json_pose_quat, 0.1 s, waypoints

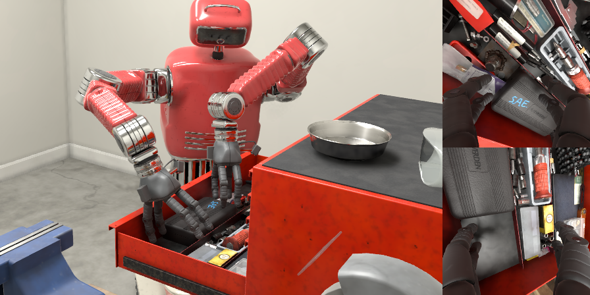R 775 -235 61, 18 40 -90, 72 57 39, 126, tips 18 -74 147, 18 74 147, -18 74 147, -18 -74 147. L 597 -82 55, 21 -1 -98, 98 -5 21, 84, tips 18 50 146, 18 -50 147, -18 -50 147, -18 50 147. Camera 1943 -449 658, -92 24 -32, 24 97 4
{"right": {"position": [0.775, -0.235, 0.061], "rotation": [0.003, -0.407, -0.886, -0.223], "gripper": 0.126, "thumb": [0.018, -0.074, 0.147], "index": [0.018, 0.074, 0.147], "middle": [-0.018, 0.074, 0.147], "ring": [-0.018, -0.074, 0.147]}, "left": {"position": [0.597, -0.082, 0.055], "rotation": [0.074, 0.720, 0.687, 0.072], "gripper": 0.084, "thumb": [0.018, 0.050, 0.146], "index": [0.018, -0.050, 0.147], "middle": [-0.018, -0.050, 0.147], "ring": [-0.018, 0.050, 0.147]}}

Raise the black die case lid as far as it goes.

{"right": {"position": [0.764, -0.226, 0.049]}, "left": {"position": [0.610, -0.090, 0.045], "rotation": [0.075, 0.719, 0.687, 0.072], "gripper": 0.085, "index": [0.018, -0.049, 0.147], "middle": [-0.018, -0.049, 0.147], "ring": [-0.018, 0.049, 0.147]}}
